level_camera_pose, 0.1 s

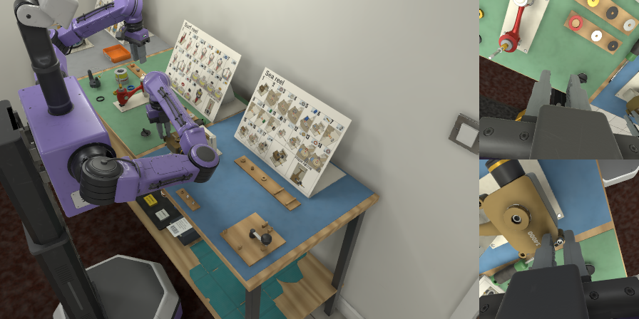R -269 928 1169, -1 100 0, -92 -1 -39, 15. L -387 786 1460, 0 100 0, 82 0 -57, 24. Base. Camera 1043, 0 67 74, 100 0 0
R433732542499600500408499461015 L403697615500600500582500443024 B500500500

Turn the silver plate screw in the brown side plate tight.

R433732542500600500408500462000
